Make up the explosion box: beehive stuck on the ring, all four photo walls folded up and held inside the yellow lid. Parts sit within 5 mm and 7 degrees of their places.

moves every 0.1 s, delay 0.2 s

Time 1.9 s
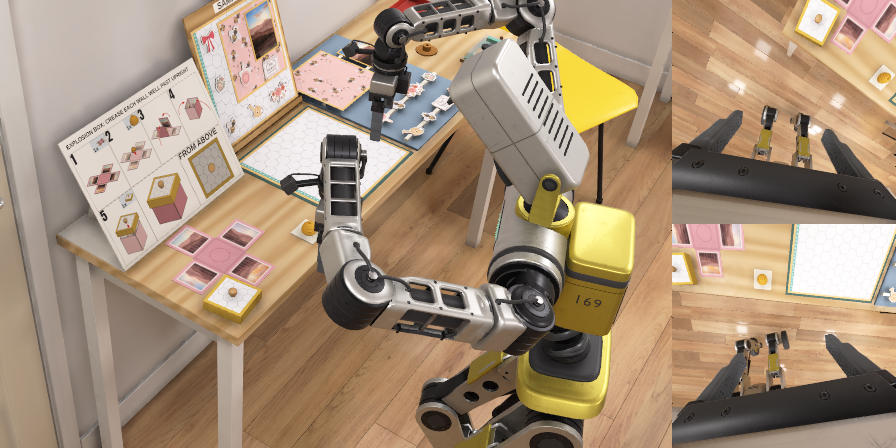C541 R539792661500600500525500597110e607737685 L514804578500600500525500597110e521761507

hold
B501500503
B504500510
B508500520
B512500531
B516501540
R499500499 L500500499 B520501549
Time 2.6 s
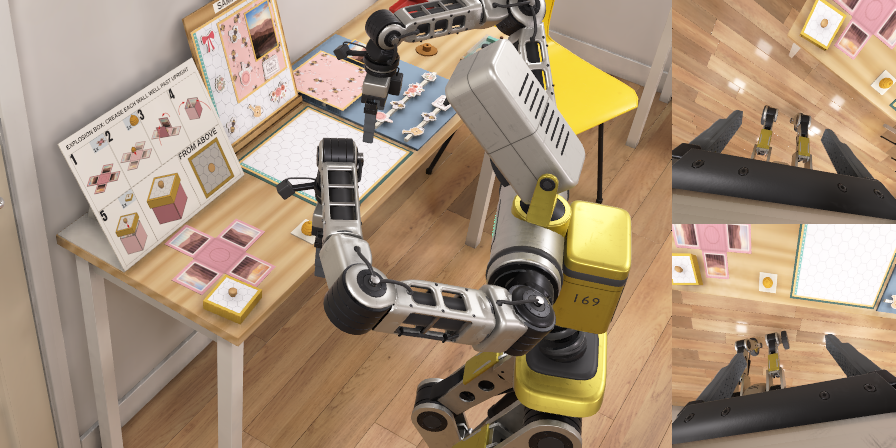C541 R531792658500600500520500598110e598737685 L511804573500600500520500598110e522761503

B523501557
B525501564
B527502569
L500500499 B529502573
R499500499 B531502577
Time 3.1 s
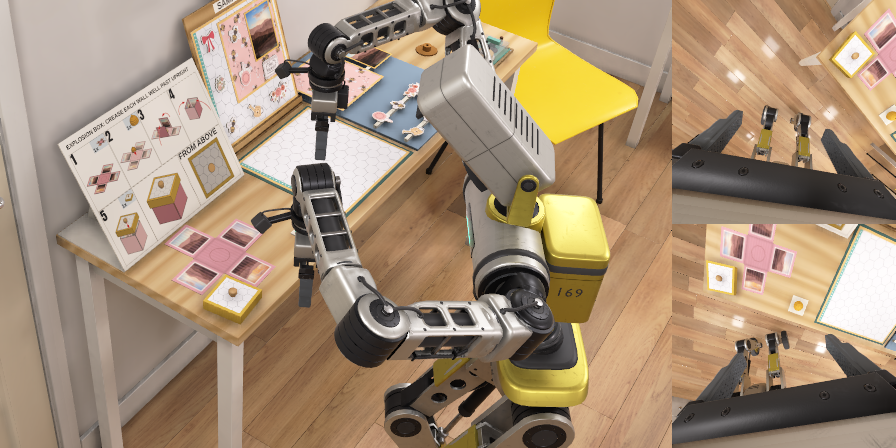C541 R505792641500600500500500600110e570736682 L502804555500600500500500600110e525761489

B532502579
B532502579
B531503578
B530503576
B529502573
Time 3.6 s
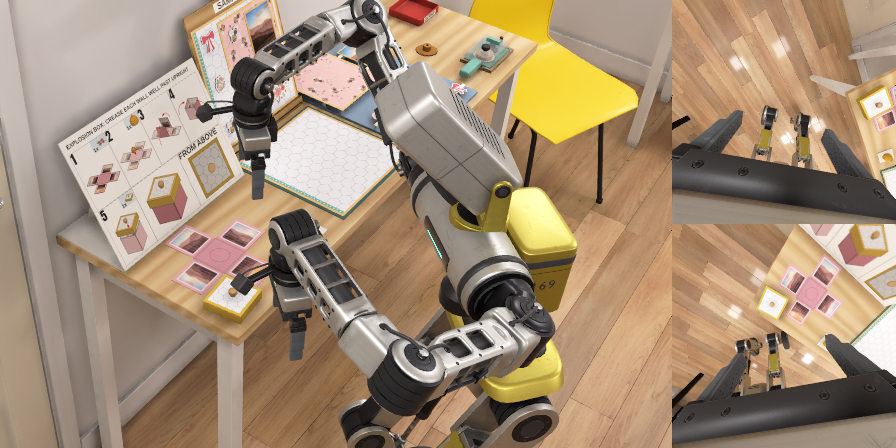C541 R473792608500600500471500596110e523736666 L496804524500600500471500596110e537761469

B527501568
B524501562
B521501555
B518501547
B515501538
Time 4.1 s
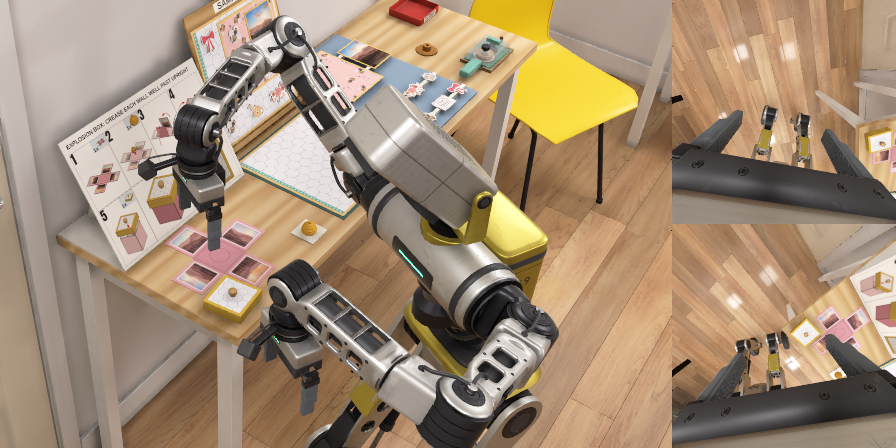C541 R454792572500600500447500585110e487736640 L498804497500600500447500585110e552761453

R500500501 B512501528
L500500501 B508500519
R500500502 L499500501
B501500498
B500500489
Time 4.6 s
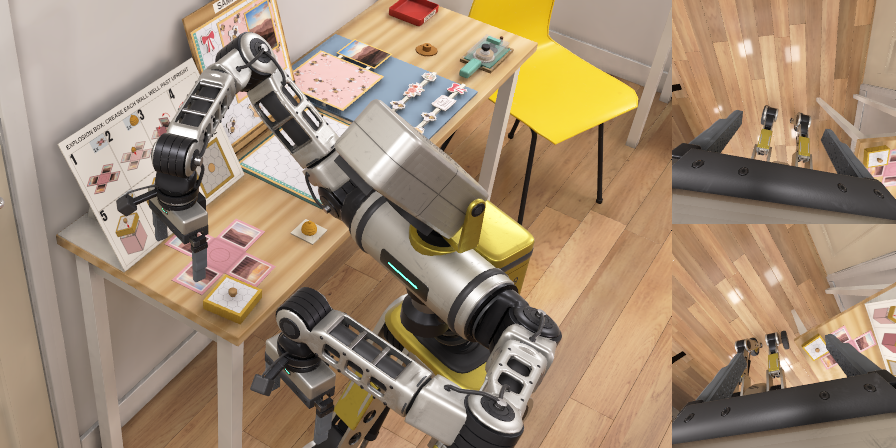C541 R449792554500600500438500578110e472736623 L501804485500600500438500578110e561761447

B501500480
R500500500 B502500471
R500500501 L499500501 B504500462
R500500501 B504500454
B504500447
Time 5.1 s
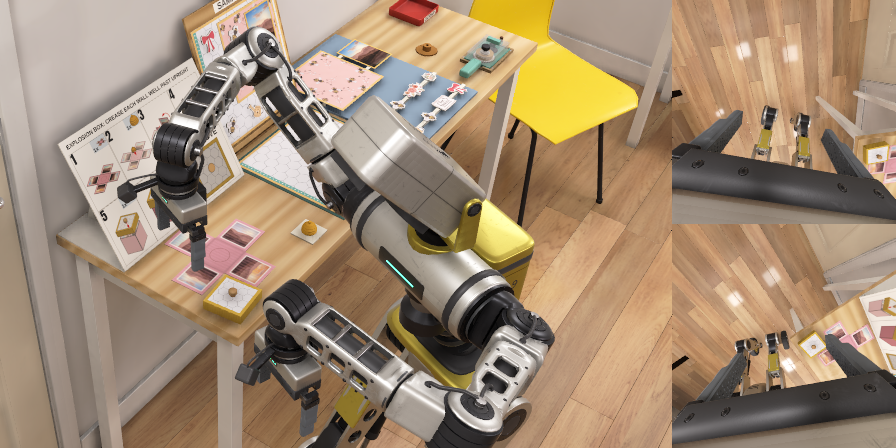C541 R448792565500600500445500584110e476737631 L493804491500600500445500584110e550761448

B504499441
B505499435
R500500501 B506500429
B506500425
B506500422
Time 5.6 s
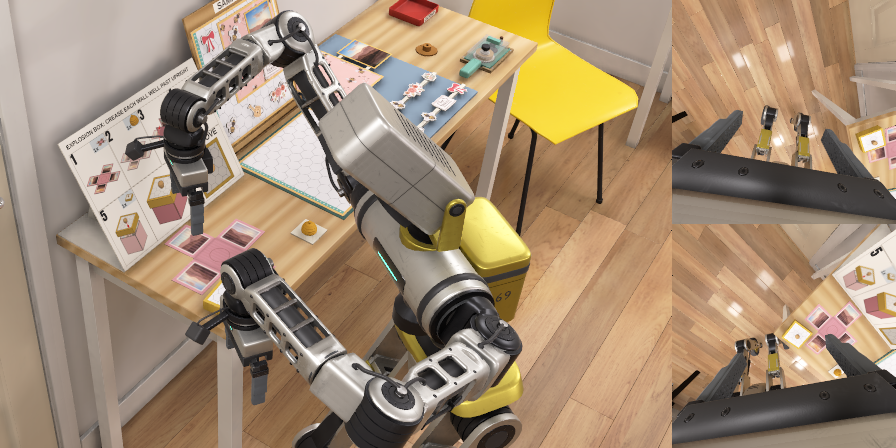C541 R449792588500600500463500593110e488737645 L478804506500600500463500593110e529761451

L500500501 B506499420
B506499419
B506500419
B506500420
B506500422
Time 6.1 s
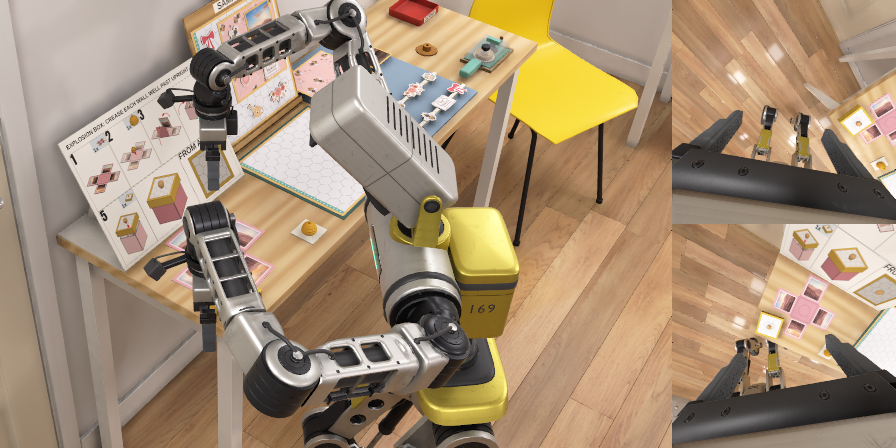C541 R459792620500600500493500600110e513737663 L462804533500600500493500600110e494761466

B506499426
B505499430
B505500434
B504500440
B504500447
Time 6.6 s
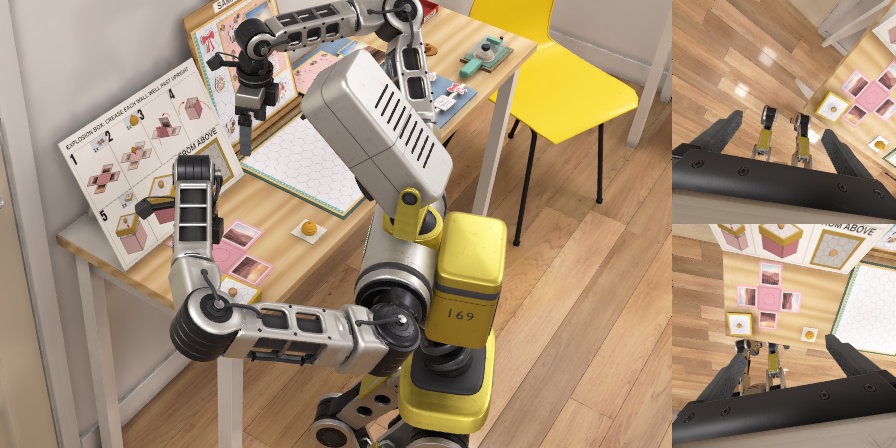C541 R477792646500600500521500598110e541737672 L455804562500600500521500598110e467761489

B503500455
B503500463
R499500499 L500500499 B502500471
B502500479
L500500499 B501500489
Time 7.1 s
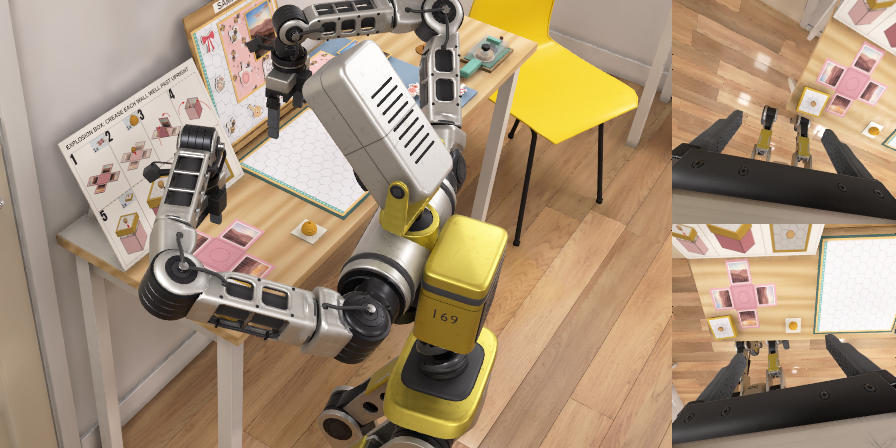C541 R491792659500600500538500592110e561737673 L455804580500600500538500592110e453761507

hold
hold
hold
hold
hold
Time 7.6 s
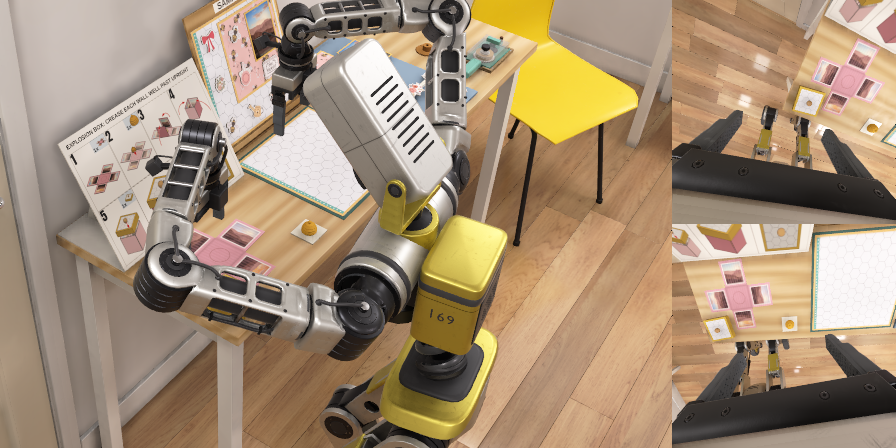C541 R493792661500600500541500591110e565737673 L456804582500600500541500591110e450761511

R500504500e500504500 L500504500e500504500
R500510500e500511500 L500511500e500511500
R500518500e500518500 L500518500e500518500
R500524500e500522501 L500523500e500522500
R500527500e500523501 L500526500e499524500
R500524500e500522501 L500525500e499523500
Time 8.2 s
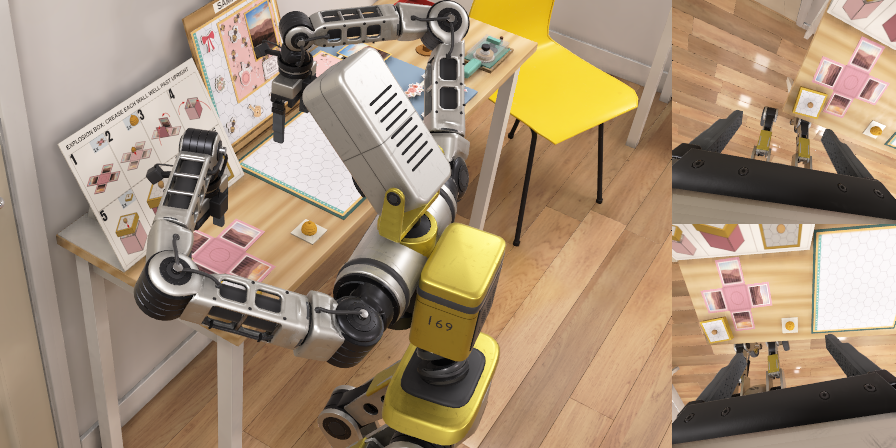C541 R493800661500600500541500591110e565744673 L456812583500600500541500591110e450768511

R500520500e500520500 L500521500e500521500
R500519500e500520500 L500519500e500520500
R500521500e500520500 L500520500e500520500
R500520500e500520500 L500520500e500520500
R500518500e500520499 L500518500e500519500
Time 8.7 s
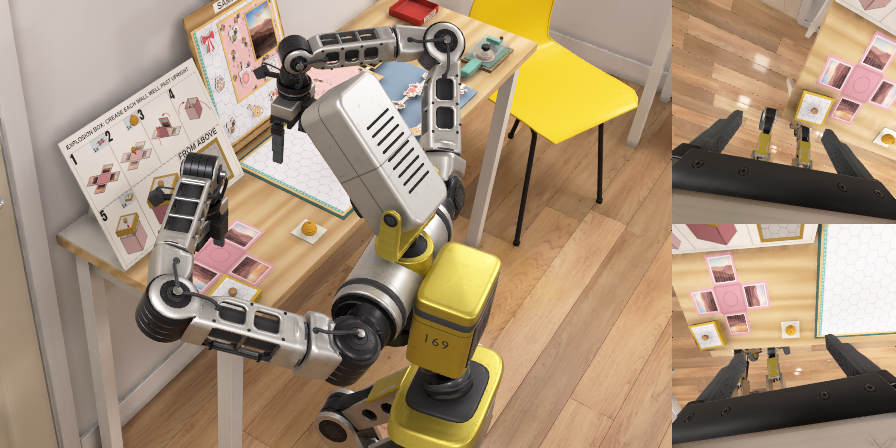C541 R493812661500600500541500591110e565755673 L456824583500600500541500591110e450780511

R500513500e501519498 L500513500e501517500
R500506500 L500506500
hold
L500500500
hold
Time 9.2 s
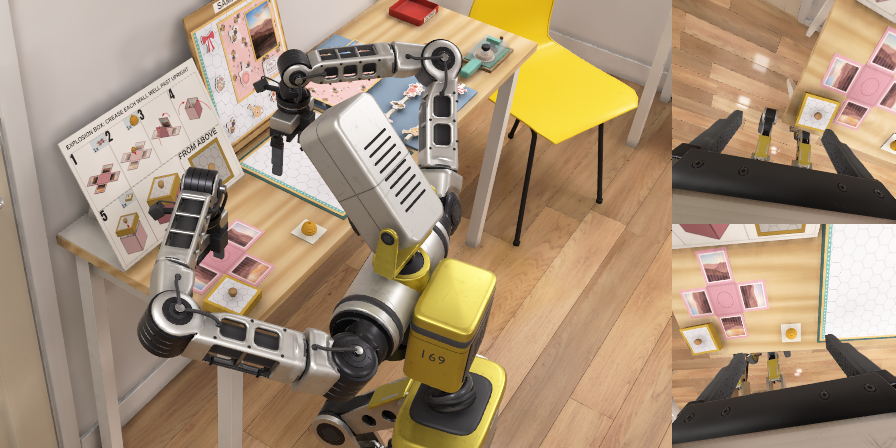C541 R493817661500600500541500591110e565762673 L456830583500600500541500591110e450786511

hold
hold
hold
R502499501499502501500
R504498503498504501500
R506497504497506502500
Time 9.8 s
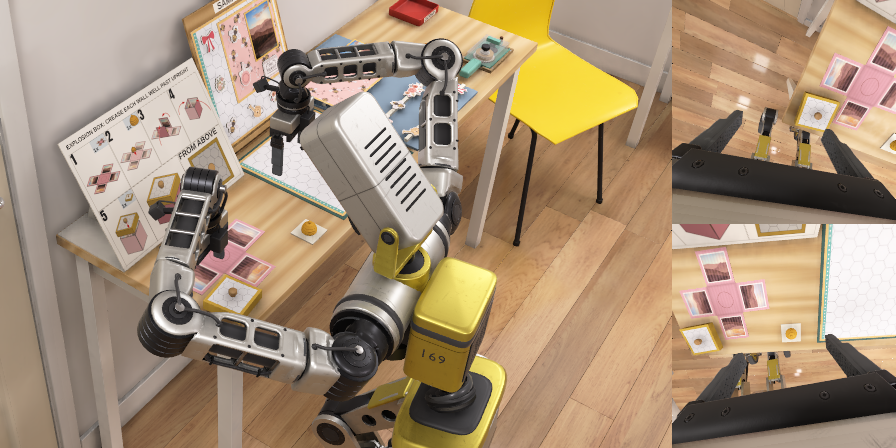C541 R494817661500600500541500591110e565762673 L456830583500600500541500591110e450786511

R507496505496508502500e514502501
R509495505495510503500e517503501
R511493505493511504500e520506502
R513494506491512504500e523508504
R513494505490514504500e524511504
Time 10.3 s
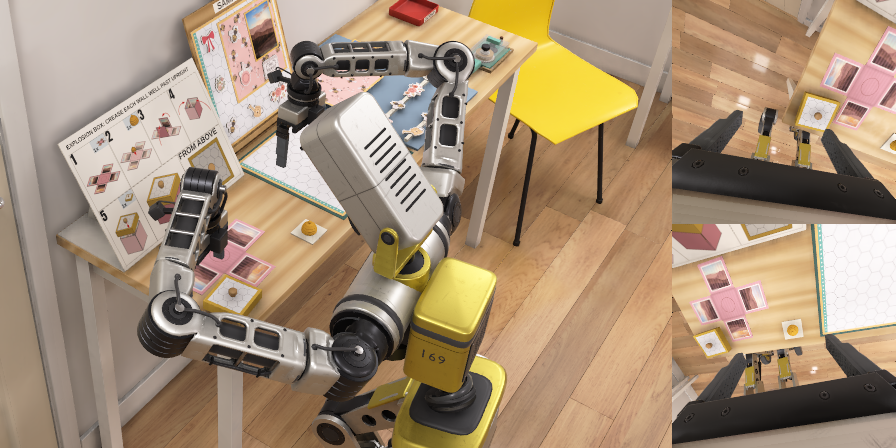C541 R498815663494600493554509584110e571764674 L455830582500600500541500591110e450786511

R513494503488515505500e525514505
R513494502486515505500e526517505
R513494500485514505500e525520505
R512495497483513504500e524524506
R510495494481513504500e522527507
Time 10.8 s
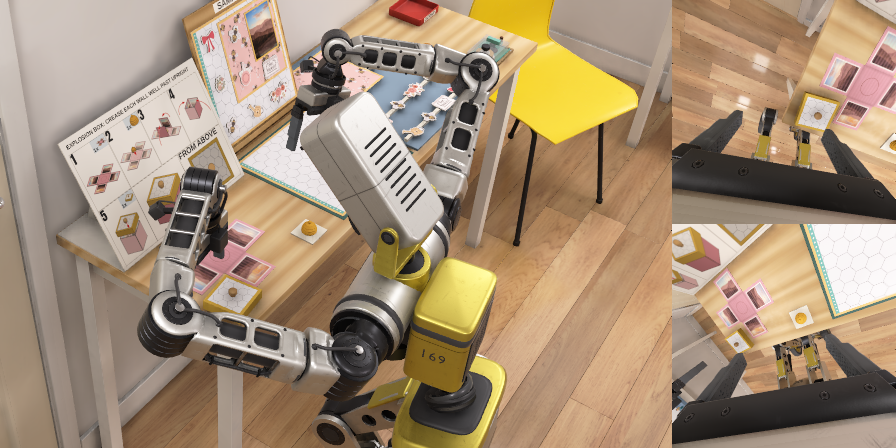C541 R505811665479593471573535559110e588773677 L456830583500600500541500591110e450786511

R508494492479512504500e519530508
R507493489477510504500e516533508
R505493485476507503500e511534508
R502491482476504502500e505535509
R501489479476502501500e498535510
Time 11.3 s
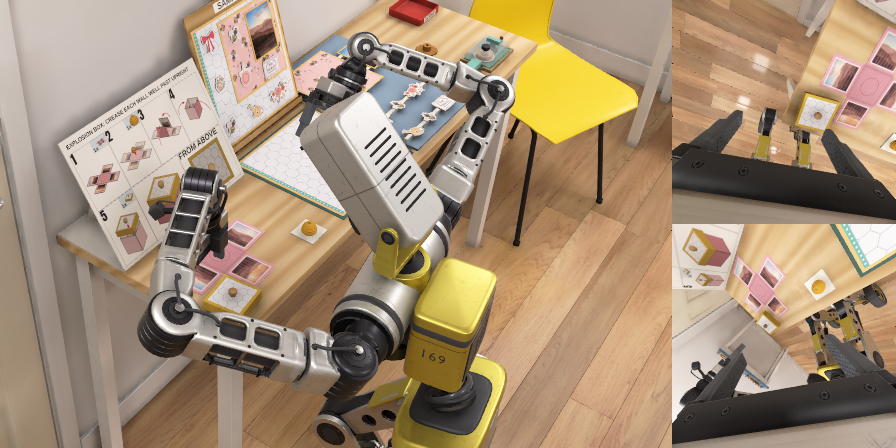C541 R510808661464576446578556527110e596786680 L456830583500600500541500591110e450786511

R500488476476499499500e492535511
R499488475478496498500e487534512
R498492476482493498500
R495502478489490498500e474529511 Le500501500
R490516481499488498500e465528512
